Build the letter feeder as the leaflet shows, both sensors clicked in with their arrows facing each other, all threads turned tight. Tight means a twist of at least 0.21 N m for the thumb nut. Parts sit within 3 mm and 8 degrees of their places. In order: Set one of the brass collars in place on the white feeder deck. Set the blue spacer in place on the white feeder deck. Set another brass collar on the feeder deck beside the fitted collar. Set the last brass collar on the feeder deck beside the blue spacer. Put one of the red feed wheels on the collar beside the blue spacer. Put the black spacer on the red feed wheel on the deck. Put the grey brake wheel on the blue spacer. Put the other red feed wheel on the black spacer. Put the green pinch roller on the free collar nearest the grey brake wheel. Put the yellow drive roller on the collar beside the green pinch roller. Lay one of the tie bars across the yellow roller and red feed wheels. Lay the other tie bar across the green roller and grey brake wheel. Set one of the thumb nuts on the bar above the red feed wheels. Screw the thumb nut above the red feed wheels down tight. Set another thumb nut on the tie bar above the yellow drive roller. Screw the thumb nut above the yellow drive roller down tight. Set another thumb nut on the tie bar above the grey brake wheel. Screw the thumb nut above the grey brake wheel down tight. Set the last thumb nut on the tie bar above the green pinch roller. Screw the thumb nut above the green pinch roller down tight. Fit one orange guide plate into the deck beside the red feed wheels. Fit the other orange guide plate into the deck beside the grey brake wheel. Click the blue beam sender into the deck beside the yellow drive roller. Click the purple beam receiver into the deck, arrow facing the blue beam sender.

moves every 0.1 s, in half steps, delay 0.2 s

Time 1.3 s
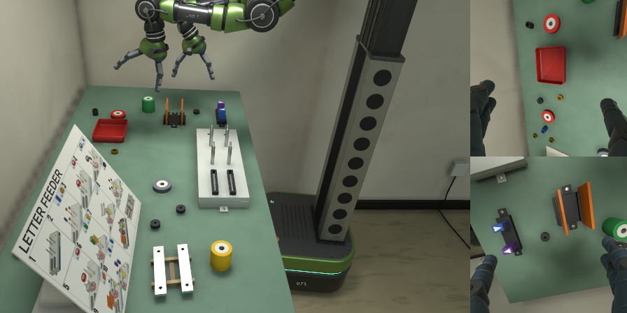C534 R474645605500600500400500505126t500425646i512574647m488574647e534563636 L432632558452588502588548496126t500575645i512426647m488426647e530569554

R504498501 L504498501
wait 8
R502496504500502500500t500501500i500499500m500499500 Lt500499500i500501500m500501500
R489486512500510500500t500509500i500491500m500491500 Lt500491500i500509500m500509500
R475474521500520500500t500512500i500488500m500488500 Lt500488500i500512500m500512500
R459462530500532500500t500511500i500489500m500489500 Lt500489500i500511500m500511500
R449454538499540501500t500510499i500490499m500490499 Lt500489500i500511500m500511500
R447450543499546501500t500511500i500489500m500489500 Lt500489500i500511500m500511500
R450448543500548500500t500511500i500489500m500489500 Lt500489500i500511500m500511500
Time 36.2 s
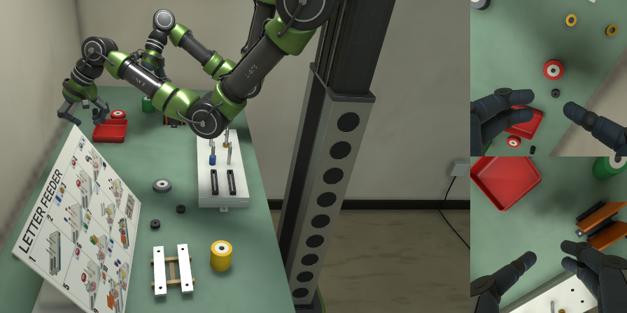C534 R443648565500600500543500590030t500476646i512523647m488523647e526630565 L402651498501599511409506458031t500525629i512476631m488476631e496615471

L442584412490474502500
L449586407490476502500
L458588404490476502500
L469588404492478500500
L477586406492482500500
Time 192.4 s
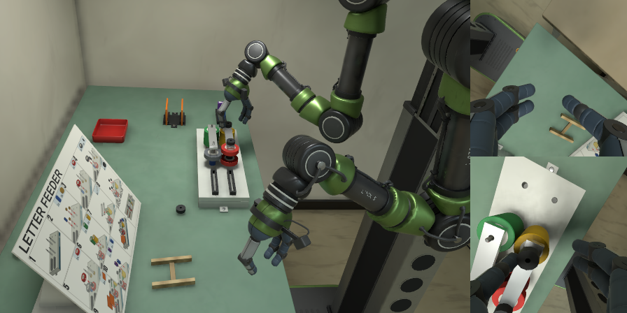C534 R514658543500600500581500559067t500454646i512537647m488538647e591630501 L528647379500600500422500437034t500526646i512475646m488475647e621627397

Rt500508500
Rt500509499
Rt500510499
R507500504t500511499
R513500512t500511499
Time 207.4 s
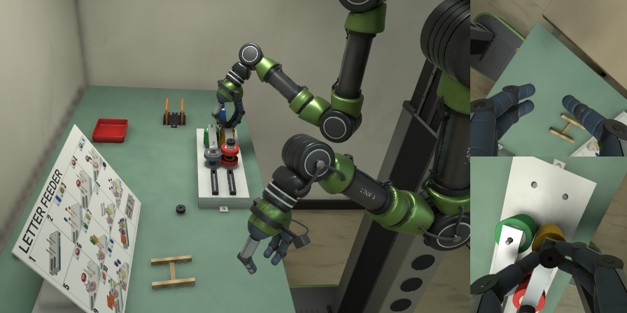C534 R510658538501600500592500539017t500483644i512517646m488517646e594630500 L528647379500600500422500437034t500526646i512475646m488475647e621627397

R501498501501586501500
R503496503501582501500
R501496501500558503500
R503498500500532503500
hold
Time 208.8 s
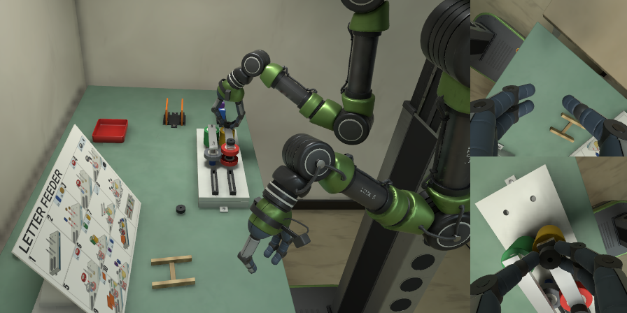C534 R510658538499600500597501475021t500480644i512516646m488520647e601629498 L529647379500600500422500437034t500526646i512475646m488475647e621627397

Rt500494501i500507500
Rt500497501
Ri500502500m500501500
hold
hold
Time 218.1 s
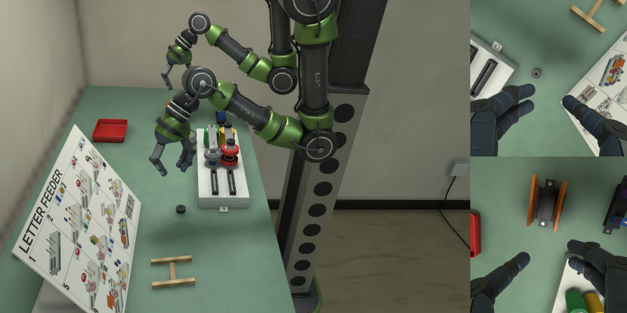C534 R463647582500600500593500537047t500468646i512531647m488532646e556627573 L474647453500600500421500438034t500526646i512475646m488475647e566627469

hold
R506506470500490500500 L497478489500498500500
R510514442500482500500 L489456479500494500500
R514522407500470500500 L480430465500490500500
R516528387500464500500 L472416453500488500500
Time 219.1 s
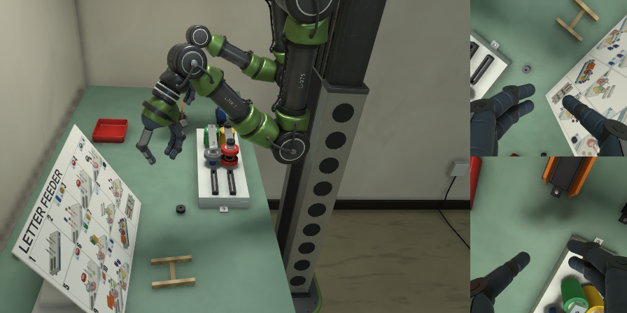C534 R466654558500600501579499561047t500468646i512531647m488532646e560626583 L468631442500600500427500431034t500526646i512475646m488475647e546630469

R520534369497456500500
R520534369497458500500
R521534367497458500500
R522536369497458500500
R520536369499458499500
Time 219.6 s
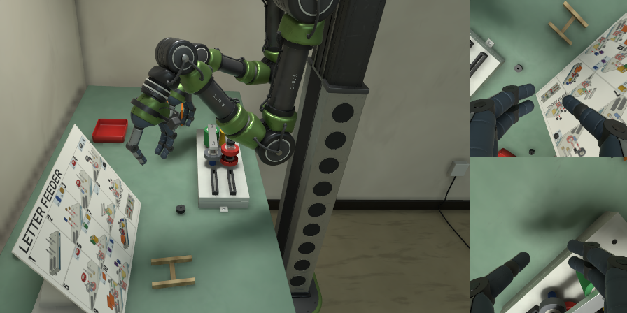C534 R470661529500600501556499583047t500468646i512531647m488532646e550628588 L465627437500600500431500427034t500526646i512475646m488475647e538630467

R520536369499458499500
R518536370499458499500
R520536369497458500500
R520536369497458500500
R518536370497458500500
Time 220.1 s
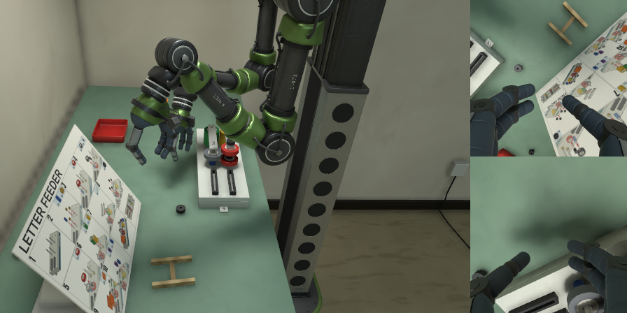C534 R474669501500600502528498596047t500468646i512531647m488532646e536630580 L465628437500600500431500427034t500526646i512475646m488475647e538630467

R520536372497458500500
R517536375497460500500
R517534383499462499500
R513526406499470499500
R510518433499478499500
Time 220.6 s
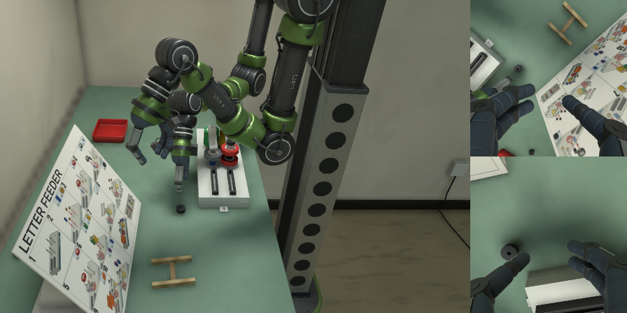C534 R478678474499600501497499600047t500468646i512531647m488532646e524628563 L465628437500600500431500427034t500526646i512475646m488475647e538630467

R505508464497488500500
hold
R501500499
hold
hold
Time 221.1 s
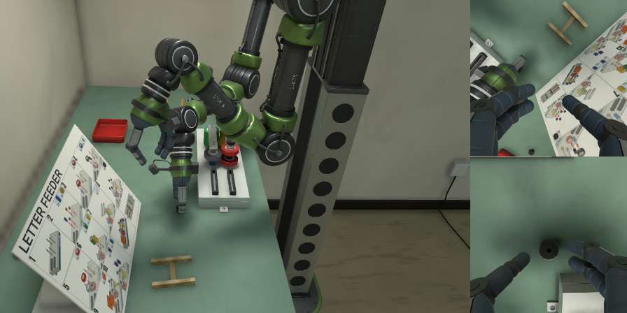C534 R479682459500600501482499598047t500468646i512531647m488532646e519625552 L465628436500600500431500427034t500526646i512475646m488475647e538630467

hold
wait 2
L503498506
R500498503
hold
hold
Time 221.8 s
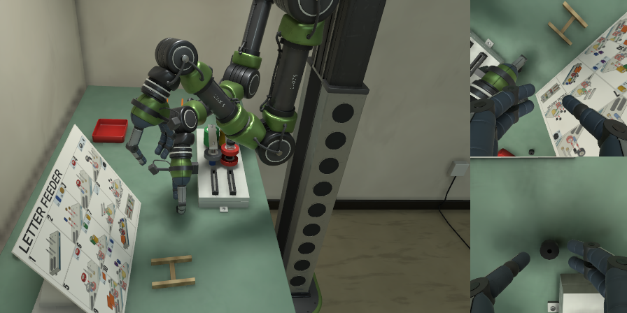C534 R479682459500600500482500598047t500468646i512531647m488532646e519625552 L465628437500600500431500427034t500526646i512475646m488475647e538630467

hold
R504508501t500504500i500495500m500496500
R506518500t500505500i500494500m500495500
R504526501t500505500
R503528500t500505500i500494500m500495500
R501520501t500505500i500494500m500495500 L500498503
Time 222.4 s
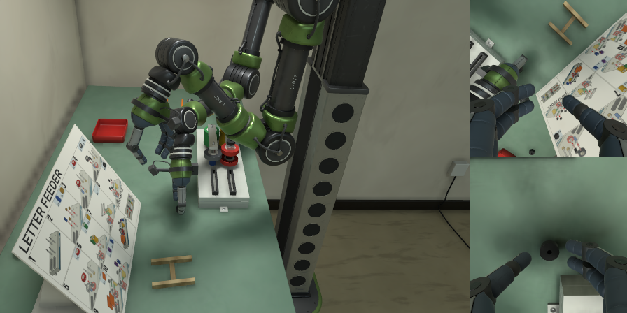C534 R479684459500600501482499598040t500471646i512527647m488529646e519625552 L465628437500600500431500427034t500526646i512475646m488475647e538630467

R501512501t500505500i500494500
Rt500505500i500494500m500496500
R501502501t500505500i500494500m500496500
Rt500505500i500494500m500496500
R502494504t500503500i500494499m500496500
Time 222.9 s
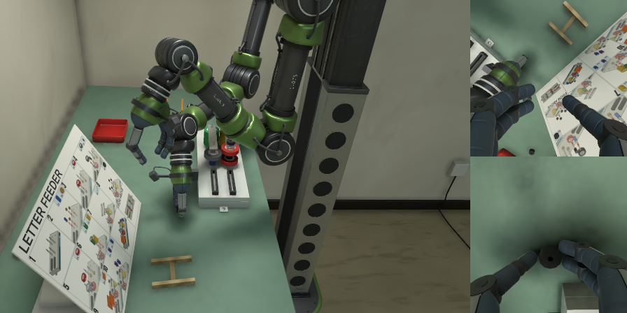C534 R479687459500600500482500598026t500479646i512519647m488523646e519625551 L465628437500600500431500427034t500526646i512475646m488475647e538630467

R506470514500494500500t500500499i500499499m500496500
R513442531500488500500t500500499m500495500
R522418553499480499500t500504499i500497499m500499500
R532406575500472500500t500508498i500493498m500498499
R536402588500466500500t500512496i500490497m500495497
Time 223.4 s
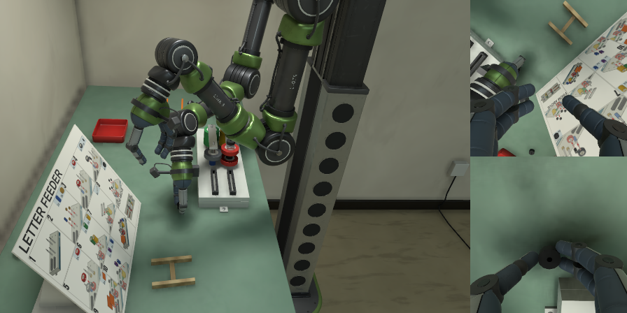C534 R480683461500600500479500598022t500479646i512518647m488519647e520626553 L465628437500600500431500427034t500526646i512475646m488475647e538630467

R538402595500462500500t500512496i500489497m500492497 L503498503
R541410600501460499500
R543418604501460499500
R544434608503456500500
R546446613503454500500i500489496
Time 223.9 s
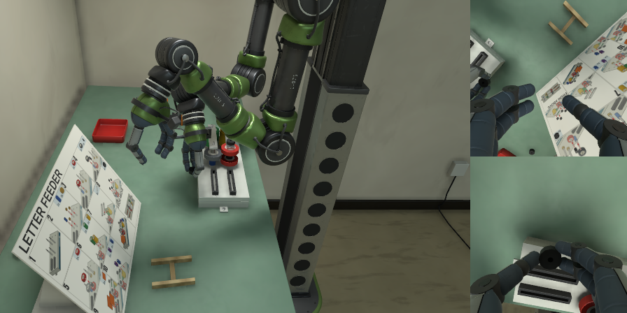C534 R488661481500600499453501588019t500482645i512517647m488519646e527629568 L465627437500600500431500427034t500526646i512475646m488475647e538630467

R548458614503452500500
R546470610501454499500
R536492585501466499500
R524512554503478497500
R512516525
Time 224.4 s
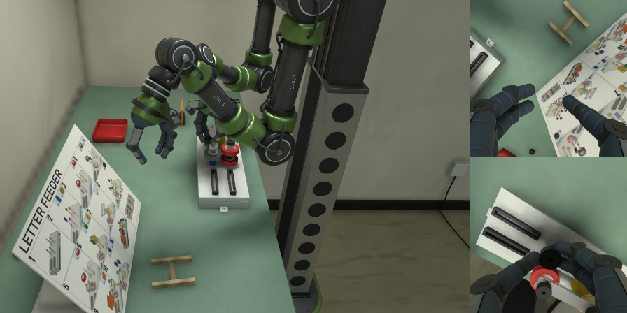C534 R498651504499600499427500568019t500482645i512517647m488519646e535630580 L465627437500600500431500427034t500526646i512475646m488475647e538630467

R505510510503496500500t500507498i500492497m500495499
hold
hold
hold
hold
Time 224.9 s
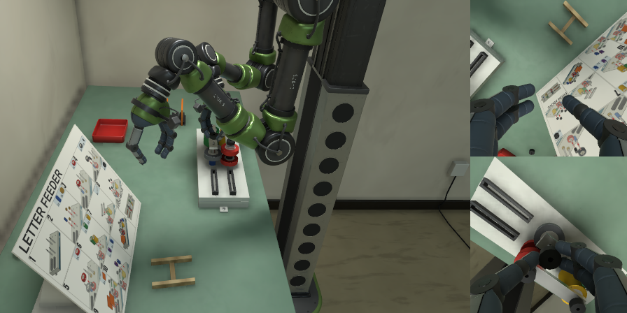C534 R500653509500600500423500563019t500481645i512517647m488519646e537630582 L465628437500600500431500427034t500526646i512475646m488475647e538630467

hold
R503502500501500501500
R503504500503500503500
R503510500
R503516500
R501520501
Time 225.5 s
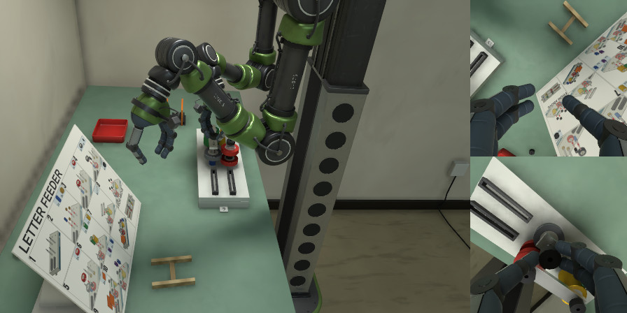C534 R500654509499600501423498563019t500481645i512517647m488519646e537630582 L465628437500600500431500427034t500526646i512475646m488475647e538630467

R501518501500502500500
R501512501500514500500
R501506501500528500500
R501502501500538500500
R501500501500542500500t500509497m500494498
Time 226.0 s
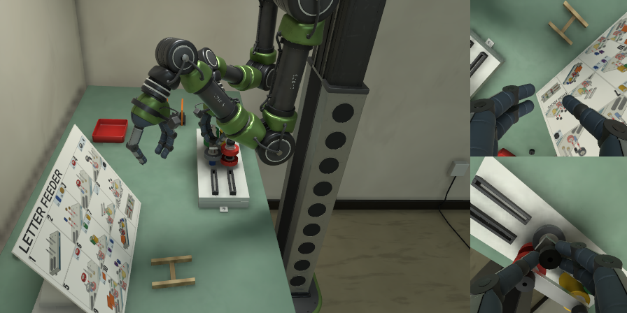C534 R500658509499600502426498567019t500481645i512516647m488518646e538630583 L465627437500600500431500427034t500526646i512475646m488475647e538630467

R501500501500544500500t500510497i500491497m500493498
R501500501499544501500t500511496i500490496m500492497
R501500501499544501500
R501500501499542501500
R501500501500530500500t500507498i500493498m500495498
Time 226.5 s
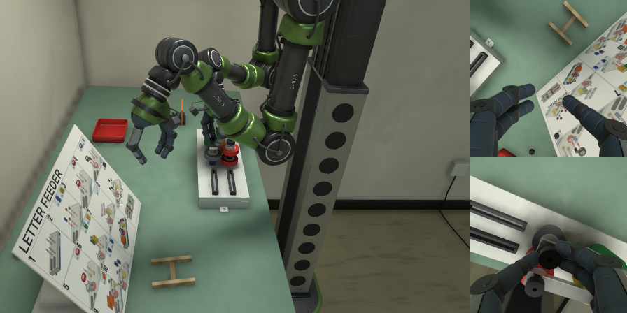C534 R499658509500600502450498587019t500481645i512516647m488518646e541629588 L465627437500600500431500427034t500526646i512475646m488475647e538630467

Rt500508497i500492497
Rt500507498i500493498
hold
hold
hold
